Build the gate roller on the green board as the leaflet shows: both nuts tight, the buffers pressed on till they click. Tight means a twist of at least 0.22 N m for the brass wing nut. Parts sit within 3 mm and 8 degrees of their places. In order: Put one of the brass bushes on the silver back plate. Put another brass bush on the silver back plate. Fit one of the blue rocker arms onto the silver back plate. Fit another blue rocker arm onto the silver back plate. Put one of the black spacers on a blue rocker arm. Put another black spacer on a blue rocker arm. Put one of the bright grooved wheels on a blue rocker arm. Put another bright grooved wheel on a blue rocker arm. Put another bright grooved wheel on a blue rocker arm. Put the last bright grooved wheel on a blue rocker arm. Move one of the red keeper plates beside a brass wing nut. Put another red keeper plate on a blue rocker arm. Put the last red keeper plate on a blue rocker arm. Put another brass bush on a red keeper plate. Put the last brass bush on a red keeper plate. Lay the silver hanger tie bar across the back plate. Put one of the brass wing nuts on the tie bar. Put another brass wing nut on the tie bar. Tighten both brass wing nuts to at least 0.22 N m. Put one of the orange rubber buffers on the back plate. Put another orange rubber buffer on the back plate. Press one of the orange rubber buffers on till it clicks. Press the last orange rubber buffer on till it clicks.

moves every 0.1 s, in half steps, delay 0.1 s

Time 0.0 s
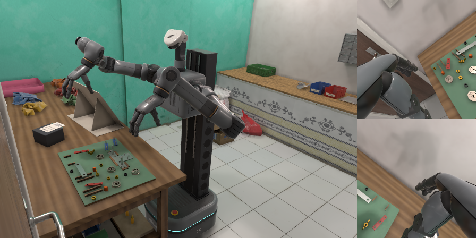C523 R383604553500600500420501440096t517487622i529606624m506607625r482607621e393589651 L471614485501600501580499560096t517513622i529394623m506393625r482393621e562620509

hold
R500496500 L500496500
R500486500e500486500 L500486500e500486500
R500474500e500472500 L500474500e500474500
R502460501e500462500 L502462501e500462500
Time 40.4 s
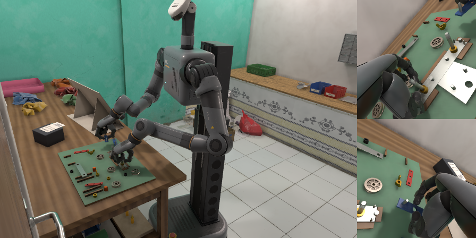C523 R409667559500600500401500486005t517529608i525557609m506545566r487542558e462633648 L439676515498600500598502521006t517470607i525440609m506455563r486457557e546631486

R559488410500484500500e487514440 L530456437499562497500m500500506r500501505e521386381
R560496408500484500500 L534462432502564496500m500500506r500501506
R559500410500482500500 L534464432502564496500m500500505r500501505
R558500412500482500500 L533464434501562498500m500501505
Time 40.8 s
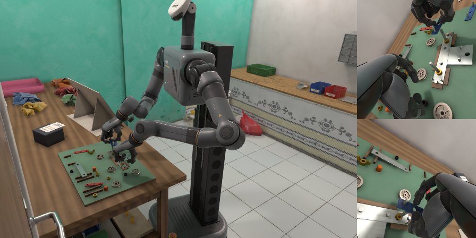C523 R422664540500600500403500474005t517529608i525557610m506545564r486543557e459636636 L446667501500600500597500476011t517472607i526435609m506456571r487459564e551609464

R556500416498484499500 L529468443501552498500
R554502421498484499500e496500439 L521474452501540498500r500500501
R542508438498488499500 L512486472501522498500
R530512456498492499500 L502494490
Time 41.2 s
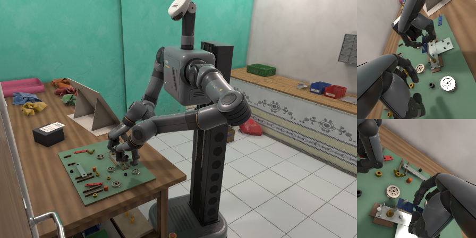C523 R434665523500600500407500463005t517529608i525557610m506545564r486543557e459637622 L452661490500600500583500445010t517472607i526434609m506457575r487459566e548578451

R516508479 L500500500500502500500
R505502493500498500500
L500500500
hold
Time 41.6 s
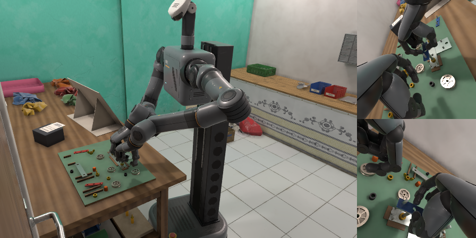C523 R437666518500600500408500460005t517529608i525557610m506545564r486543557e459637617 L452661490500600500582500443010t517472607i526434609m506457575r487459567e547575450

hold
R499502502498498499500
R499504502498496499500
R497506501
R498504499
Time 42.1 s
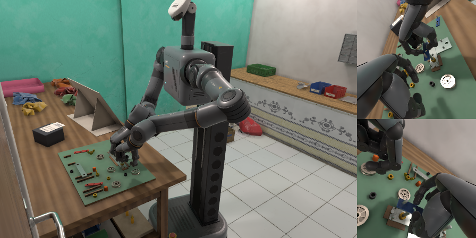C523 R437667519501600499409500459005t517529608i525557610m506545564r486543557e459637618 L452661489500600500582500443010t517472607i526434609m506457575r487459567e547575450

R500504500
R502504501
R500506500
R500506500
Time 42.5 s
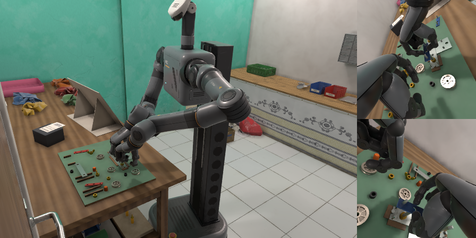C523 R437668519501600499409500459005t517529608i525557610m506545564r486543557e459637618 L452661489500600500582500443010t517472607i526434609m506457575r487459567e547575450

R500508500
R500510500
R500510500
R500510500
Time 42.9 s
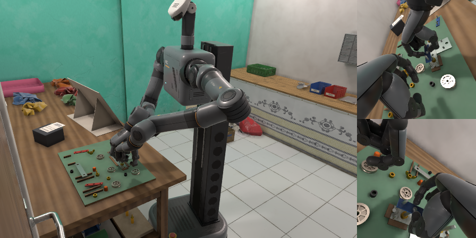C523 R436670519501600499409500459005t517529608i525557610m506545564r486543557e459637619 L452661489500600500582500443010t517472607i526434609m506457575r487459567e547575450

R500512500
R500514500
R500500500
hold
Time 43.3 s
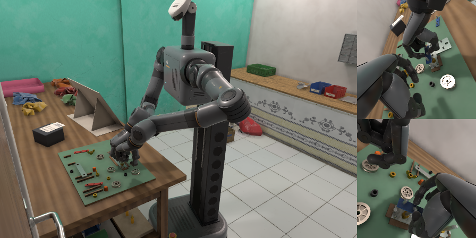C523 R437671518500600499409500458005t517530607i525558610m506545564r486543557e460637619 L452661490500600500582500443010t517472607i526434609m506457575r487459567e547575450

hold
hold
hold
hold
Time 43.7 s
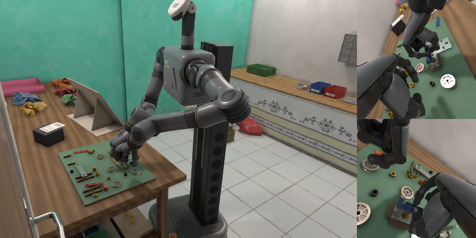C523 R437671518501600499409500459005t517529608i525557610m506545564r486543557e460637619 L452661489500600500582500443010t517472607i526434609m506457575r487459567e547575450

R500498500498500499500
R499494502495498496500
R499496502493498495500
R499500502
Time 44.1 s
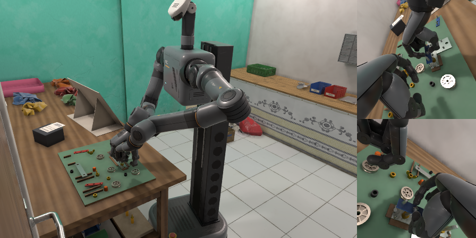C523 R436670518502600498409501458005t517529608i525557610m506545564r486543557e460637619 L452661489500600500582500443010t517472607i526434609m506457575r487459567e547575450

R499504502
R500506500
R500508500
R500510500
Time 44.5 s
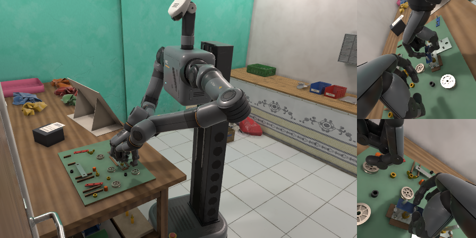C523 R436671519503600496409501458005t517529608i525557610m506545564r486543557e460638621 L452661489500600500582500443010t517472607i526434609m506457575r487459567e547575450

R500510500
R500510500
R500510500
R502512501
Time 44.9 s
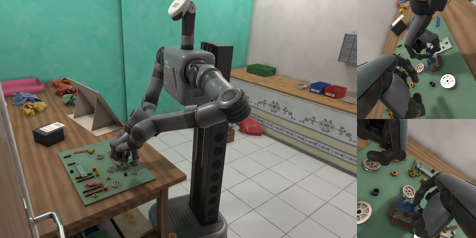C523 R436673518503600496409501458005t517529608i525557610m506545564r486543557e460638621 L452661489500600500582500443010t517472607i526434609m506457575r487459567e547575450

R502512501
R500510500
R500510500
R500512500
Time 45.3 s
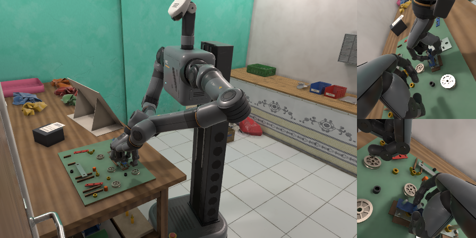C523 R437675519503600496409501458005t517529608i525557610m506545564r486543557e461638621 L452661489500600500582500443010t517472607i526434609m506457575r487459567e547575450

R500510500
R500508500
R502506501
hold
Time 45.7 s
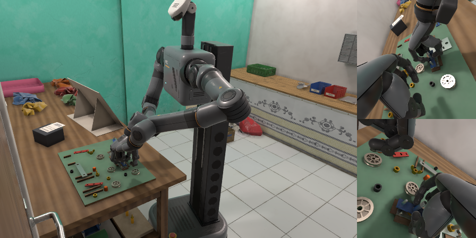C523 R437678518503600496409501458005t517529608i525557610m506545564r486543557e461638621 L452661489500600500582500443010t517472607i526434609m506457575r487459567e547575450

hold
hold
R500502500t501503499i500497498
Rt500501500i500499500 L499502502500498500500
R500500500t500499500i500501500 L495514507500488500500
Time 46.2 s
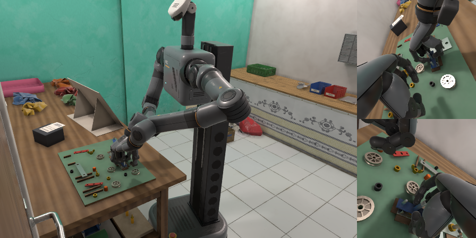C523 R437678519503600496409501458005t517529608i525557610m506545564r486543557e461638621 L452661489500600500582500443010t517472607i526434609m506457575r487459567e547575450

R499494502 L488528512500478500500
R499476502t500498500i500501500 L486536518500472500500
R498458504t500495500i501508500m500499504r500499504 L484538521500470500500
R493442521502502501500i501509500m500499507r500498506e490496509 L482538521499468502500
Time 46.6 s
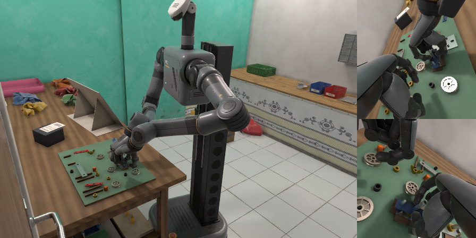C523 R437676519503600496409501458007t517528608i525558610m506545564r486543557e461638621 L450666492501600500589499455010t517472607i526434609m506457575r487459567e549586453

R485440544502506501500t501499500i501507499m500499507r500498507e489496526 L483536519499468502500
R474460569502508501500t500501500m500500506r500499505e496496550 L486536518500470500500
R468488589502510501500r500500504e504496571 L488532519500474500500
R465504596502512501500 L493518512497484501500
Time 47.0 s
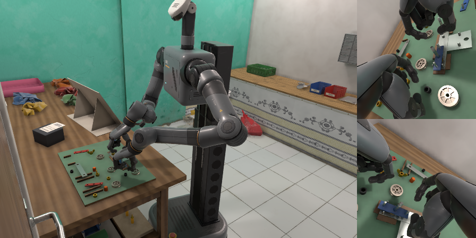C523 R433665527503600496408501461013t517525608i526567609m506543572r487540564e460637627 L446674496501600501597499477010t517472607i526434609m506457575r487459567e551605461

R467506597504510502500m500500501
R467506597504510502500 L500500500
R465506596504512502500e515478581
R465506596502512501500e513472580
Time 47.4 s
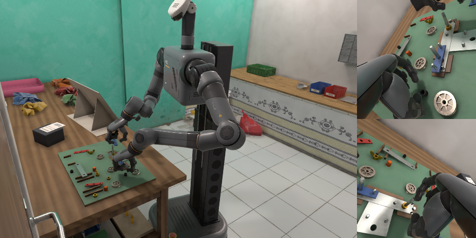C523 R426666548502600498405501468013t517526608i526567609m506543574r487541566e463635645 L445677497501600500599499483010t517472607i526434609m506457575r487459567e551610465

R466508594502510501500e519468576
R468518589502510501500e522468569
R472526579504510502500
R481536553
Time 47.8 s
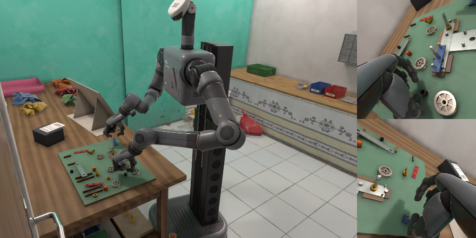C523 R418668568501600499403501476013t517526608i526567609m506543574r487541566e466629661 L445677497501600500599499483010t517472607i526434609m506457575r487459567e551610465

R491540525
R497526507500502500500
hold
hold
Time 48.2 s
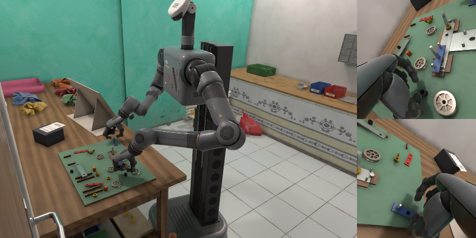C523 R415675575501600500402501479013t517526608i526567609m506543574r487541566e469626666 L445677497501600500599499483010t517472607i526434609m506457575r487459567e551610465

hold
R502508501 L500508500
R502518501500502500500 L500516500
R502526501 L500520500
R500526500 L500522500
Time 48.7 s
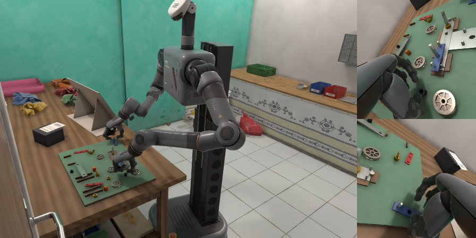C523 R416677575501600500402501480013t517526608i526567609m506543574r487541566e470627666 L445678497501600500599499483010t517472607i526434609m506457575r487459567e551611465

R500522500 L500520500
R500518500 L500514500
L500508500
R500504500 L500502500502500501500
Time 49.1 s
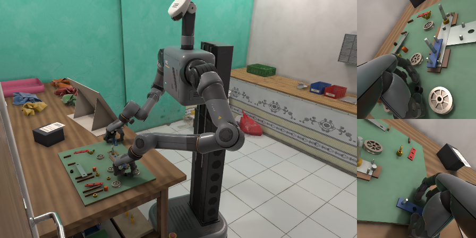C523 R416682575501600500402501480013t517526608i526567609m506543574r487541566e471627665 L445682497501600499599499483010t517472607i526434609m506457575r487459567e551613467

hold
Rt501503500i500498500 L500500500t500498501i500503500
Rt501505500i500495500 Lt500496501i500505500
Lt500496500i500505500
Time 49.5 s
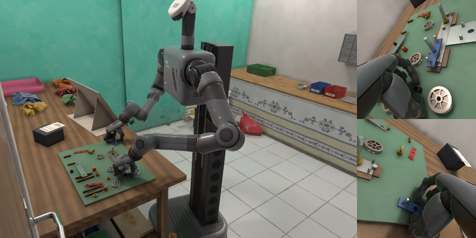C523 R416682575501600500402501480013t517526607i526567609m506543574r487541566e471627665 L445683497500600500599500483010t517472607i526435609m506457575r487459567e551613467

Rt500503500i500495500 Lt500497500i500505500
Rt500497500i500495500 Li500505500
Ri500495500 Lt500499500i500505500
Ri500495500 Lt500502499i500501499
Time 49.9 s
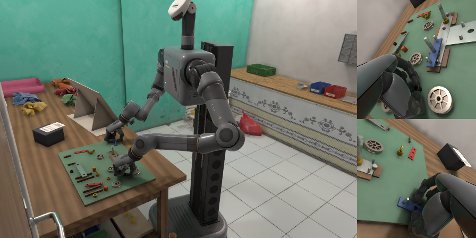C523 R416682575501600500402501480006t517529607i525561609m506543574r487541566e471627665 L445683497500600500599500483003t517468608i525441609m506457575r487459567e551613467

Ri500495500 Lt500499498i500502498m500500499r500500499
Rt500501500i500499500 Lt501496497i500503497m500500497r500500497
Rt500505499i500498498m500500498r500500498 Lt501495498
Rm500500497r500500497 Lt501495499i500504498m500500497r500500497
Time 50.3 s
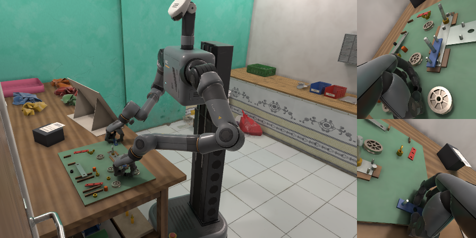C523 R415682575501600500402500480007t517527607i525557609m506543574r487541566e471627665 L445683497500600500599500483002t517468606i525443608m506456573r487459565e551613467

Ri500497498m500500497 Lm500500497r500500497
Rm500500497r500500497 Li500505499m500500497r500500497
Rm500500497r500500497 Lm500500497r500500497
Rm500500497 Lt501495499m500500497r500500497
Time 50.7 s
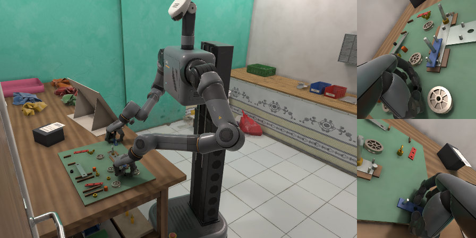C523 R416682575501600500402501480005t517529607i525558609m506543571r487541563e471627665 L445683498500600500599500483001t517467607i525443608m506456569r487459561e551613467

hold
R498498499m500501498r500501499 Li500505497m500500497r500499498
R498492499
R500478491500498500500e488498497
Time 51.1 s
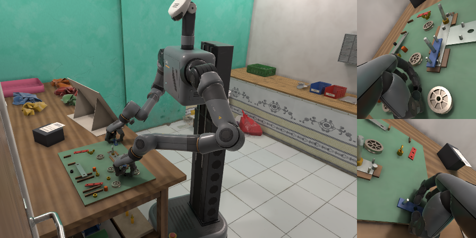C523 R416682575501600500402501480005t517529607i525558609m506544568r487541561e471627665 L445683498500600500599500483001t517467607i525444609m506456566r487459558e551613467

R503464477500496500500t501504499i500494498r500500499e481500489 Lm500499498r500499499
R506454452500490500500
R510452428500486500500t501505498i500493497m500500498r500501498
R511454413500484500500
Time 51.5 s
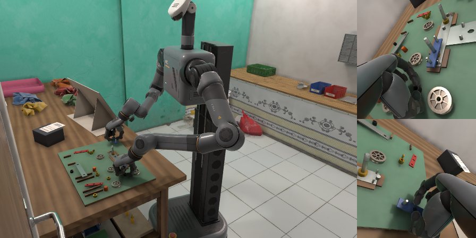C523 R416676570501600500403501477005t517529608i525557609m506544567r487541560e468628663 L445683498500600500599500483001t517467607i525444609m506455564r486458557e551613467

R511456409500484500500
R513462410500484500500m500500498r500501498
R513468416500484500500e462512431
R510488437500488500500e471506450
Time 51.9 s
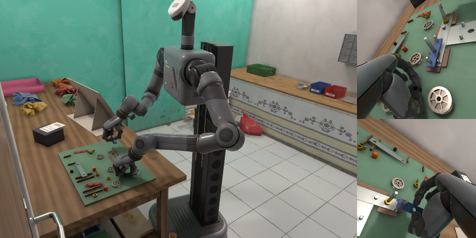C523 R419667551501600500406501465005t517529608i525557609m506544565r486543558e460633648 L445683497500600500599500483001t517467607i525444609m506455563r486458557e551613467

R505508459498494499500
R502510481498498499500
hold
hold
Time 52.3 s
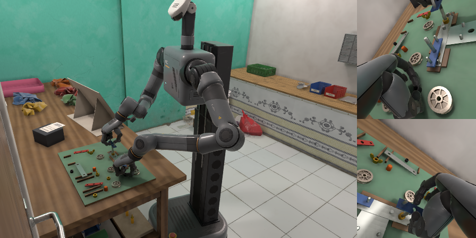C523 R420666541501600500408501460005t517529608i525557609m506544564r486543557e457634640 L445683497500600500599500483001t517468607i525444609m506455563r486458557e551613467

hold
R500502500500498500500
R500506500500496500500
R499506502
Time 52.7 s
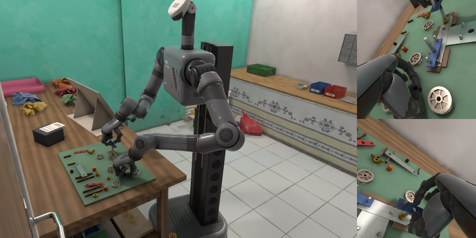C523 R421666541501600500409501459005t517529608i525557609m506544564r486543556e457634640 L445683497500600500599500483001t517468607i525444609m506455563r486458557e551613467

R499506502
R500506500
R500506500
R500504500
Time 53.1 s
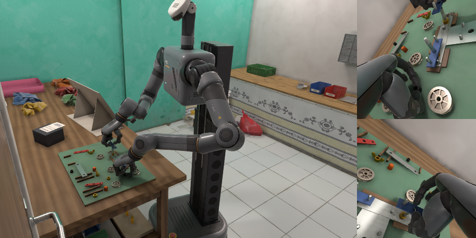C523 R420668542501600500409501458005t517529608i525557609m506544564r486543556e457634640 L445683497500600500599500483001t517468607i525444609m506455563r486458557e551613467

R500504500
R500508500
R500510500
R500510500
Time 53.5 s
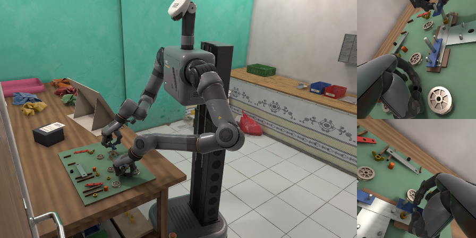C523 R420669541501600500409501458005t517529608i525557609m506544564r486543556e457634640 L445683497500600500599500483001t517468607i525444609m506455563r486458557e551613467

R500510500
R502512501
R502512501
R500510500
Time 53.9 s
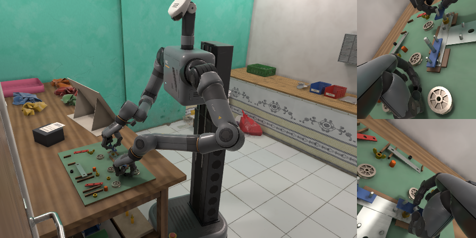C523 R420672541501600500409501458005t517529608i525557609m506544564r486543556e457634641 L445683497500600500599500483001t517468607i525444609m506455563r486458557e551613467

R500510500
R500510500
R500510500t501506497i499495497
R500512500
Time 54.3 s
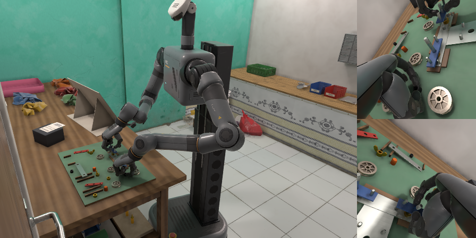C523 R420674541501600500409501458005t517529608i525557609m506544564r486543556e458635641 L445683497500600500599500483001t517468607i525444609m506455563r486458557e551613467

R500512500
R500510500
R500510500
R500510500
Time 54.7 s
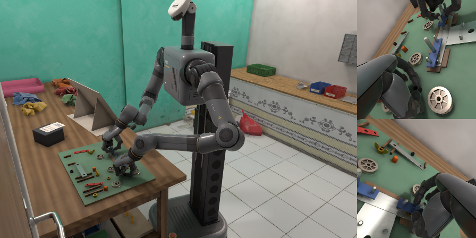C523 R420677541501600500409501458005t517529608i525557609m506544564r486543556e459635641 L445683497500600500599500483001t517468607i525444609m506455563r486458557e551613467

R500510500
hold
hold
hold
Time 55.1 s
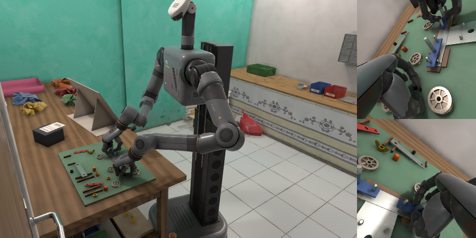C523 R420678541501600500409501458005t517529608i525557609m506544564r486543556e459635641 L445683497500600500599500483001t517468607i525444609m506455563r486458557e551613467

R500500500t501503499i500497499
R500502500t499500500i500499500
R500500500t500499500i500501500
R500496500 L499496502
R500474500t500499500e490496502 L497480507500496500500
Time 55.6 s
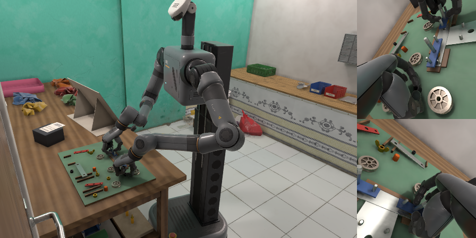C523 R420678541501600500409501458005t517529608i525558609m506544564r486543556e459635641 L445683497500600500599500483001t517468607i525444609m506455563r486458557e551613467

R500450500500498500500t500496500i501507500m500499505r500498504 L492460518500490500500
R493434495500492500500t500498500m500500506r500499505 L486448537499478502500
R486430487500482500500t501500500m500500506r500499505 L481444555499470502500
R471448472500472500500t500501500m500500506r500499505 L478446565501466503500
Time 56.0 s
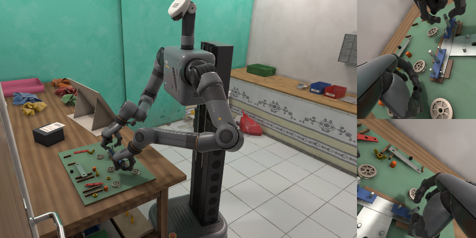C523 R420669541501600499410501456011t517526608i525563609m506544568r487542560e456634641 L443676501500600500600500491001t517468607i525444609m506455563r486458557e551616469

R457474457500466500500t500501500m500500505r500499505 L476452566500466504500
R452494451500464500500r500499504 L479476554499474502500
R450504450500464500500m500500502 L483498539499484502500
R450508450500462500500e448468475 L491504520
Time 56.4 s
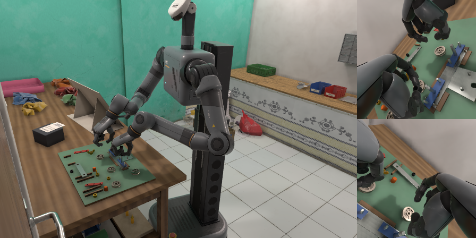C523 R412663533501600500423501436011t517527608i526565609m506544574r487541566e447630636 L438666515498600500599502515001t517468607i525444609m506455563r486458557e545628481

R451510448498462499500 L499502506500498500500
R452510451498462499500
R452510451499462502500
R450510450499462502500
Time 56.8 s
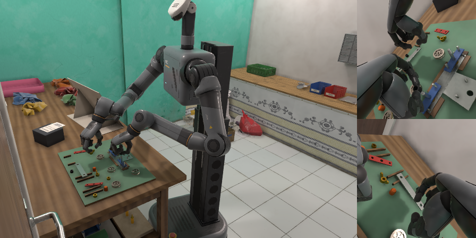C523 R402665522501600501444501417011t517527608i526565609m506544575r487540566e436623629 L437667517497600500598503518001t517468607i525444609m506455563r486458557e543630484

R450510450498464499500
R450510450498464499500
R452512451497462501500
R454520451497462501500
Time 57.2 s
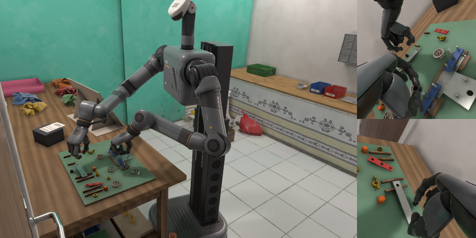C523 R392667511501600501469501405010t517527608i526565609m506544575r487540566e428615618 L437667517497600500598503518001t517468607i525444609m506455563r486458557e544630484

R458528456500464500500
R470538469500474500500
R484542482499486502500
R495528496499494502500
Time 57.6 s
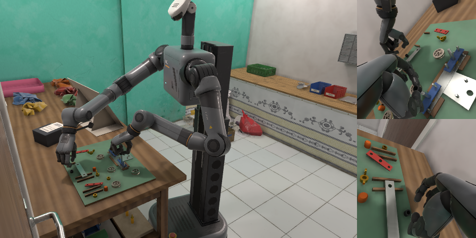C523 R383673502501600501494501400010t517527608i526565609m506544575r487540566e425607602 L437667517497600500598503518001t517468607i525444609m506455563r486458557e544630484

R500508500
hold
hold
R500502500 L500502500t501494498i499507496
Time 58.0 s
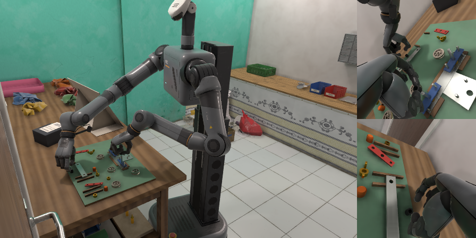C523 R383676501500600500496500400010t517527608i526565609m506544575r487540566e426607598 L437667517497600500598503518001t517468607i525444609m506455563r486458557e544630484

R498506499 L501504498t501493498
R500510500 L500506500501500498500
R501510498 L500506500t502493497i499508495
R500512500 L500504500
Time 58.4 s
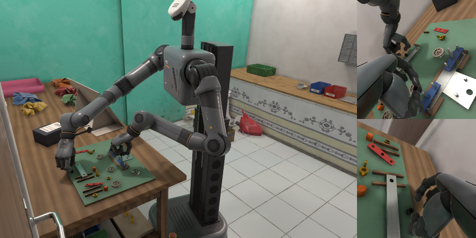C523 R382678501500600500496500400010t517527608i526565609m506544575r487540566e427607598 L437668517498600500598502518001t516467608i525444609m506455563r486458557e544630484

R500510500 L500506500
R502510501 L500506500
R500510500 L500506500
R500512500 L502506501
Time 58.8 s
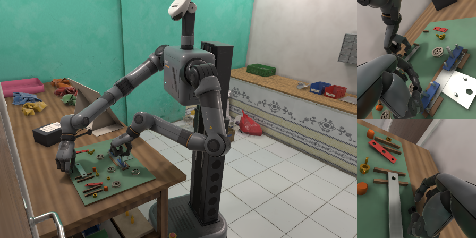C523 R383680501500600500496500400010t517527608i526565609m506544575r487540566e427607597 L437669517498600500598502518001t517467607i525444609m506455563r486458557e544630484

R500510500 L502508501
R499510502t500503500i500497500 L500510500
R499506502t500505500i499495500 L500510500
R500502500i499495500 L500510500
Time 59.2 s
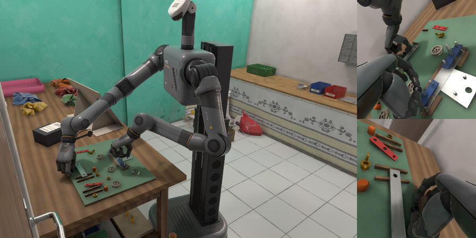C523 R382682501500600500496500400008t517529608i525563609m506544575r487540566e428608595 L437671517498600500598502518001t517467607i525444609m506455563r486458557e544631484

Ri499494500 L500512500
Ri499494500 L500512500
Rt500501500i499494500 L502510501
Rt501500499i500498498 L500510500
